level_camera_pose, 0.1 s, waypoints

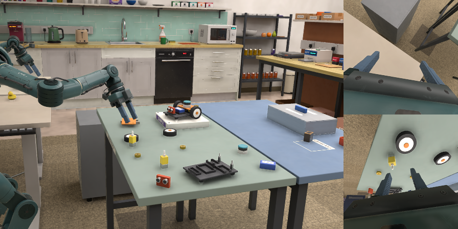R -161 423 1451, 45 87 -19, 41 -1 91, 51. L -801 349 2105, 38 87 33, 65 0 -76, 110. Base. Camera 535, 1 27 96, 100 -3 0
R460606613545587481541499591051 L300587776538587533565500424110 B500500500

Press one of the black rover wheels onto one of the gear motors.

R457614621545587482540499592081 L300587776538587532565500424110
